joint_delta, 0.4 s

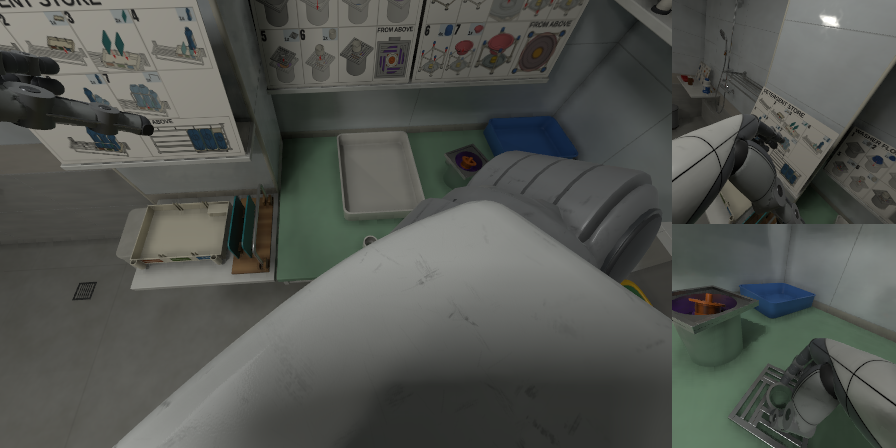R joints -33 6 43 99 8 -43 68, 90 -709 20, 41 -5 -91, -20 -98 -3, 23, tips 14 23 134, 18 76 135, 7 48 68, -11 47 60. L joints 148 59 -99 144 -115 56 -4, 403 -20 635, 27 -76 -59, -94 -34 0, 104, tips 9 10 133, 25 -112 135, 7 -113 135, -11 -113 131. Torso joints 921. Base. Camera 99 -45 781, 35 -32 -88, -67 -74 0

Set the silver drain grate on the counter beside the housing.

R499500500504501496500502t500498500i500502500m500500500r500499500 B500500500
